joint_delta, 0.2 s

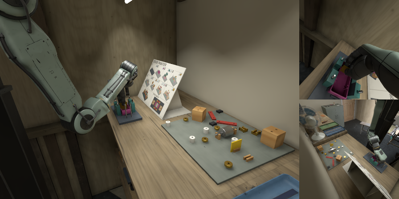R joints -52 11 107 33 -92 -45, 282 465 895, -5 5 -100, -28 96 6, 3, tips 20 45 148, 31 67 150, 8 67 150, -13 51 68. Torso joints 668. Base. Camera 383 -501 1277, 6 93 -37, 99 -9 -7

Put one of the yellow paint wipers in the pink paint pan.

R500501502500498502512t500492500i500507500m500508500r500499503 B500500500
